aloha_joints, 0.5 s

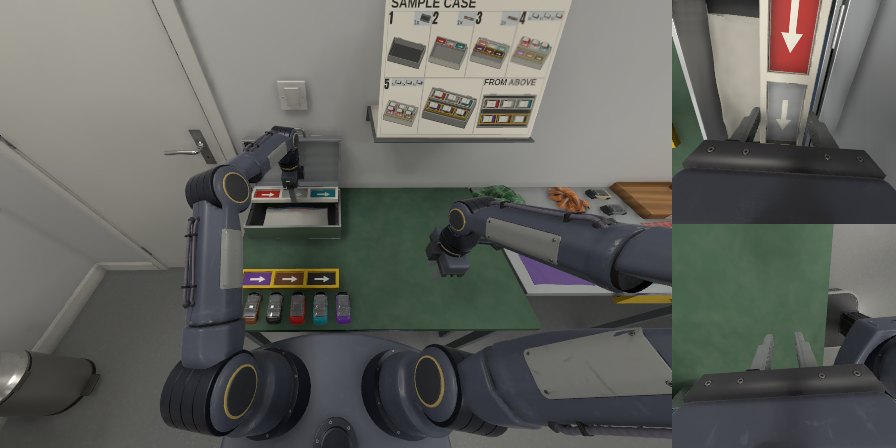R joints 8 2 6 126 -26 54 -77, 319 -262 157, 0 0 -100, -100 0 0, 30. L joints -5 65 6 41 -26 78 -76, 664 155 107, 0 0 -100, 100 0 0, 65. Torso joints 499. Base. Head 0 52. Camera 48 0 706, 61 0 -79, 0 -100 0
[-0.081, 1.126, 0.102, 0.721, -0.446, 1.362, -1.334, 0.59, 0.147, 0.039, 0.105, 2.203, -0.447, 0.934, -1.338, 0.27, 0.499, 0.000, 0.000, 0.000, 0.001, 0.909]

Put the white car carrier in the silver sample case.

[-0.079, 1.132, 0.101, 0.722, -0.447, 1.353, -1.334, 0.47, 0.147, 0.040, 0.105, 2.203, -0.447, 0.935, -1.338, 0.27, 0.499, 0.000, 0.000, 0.000, 0.001, 0.909]
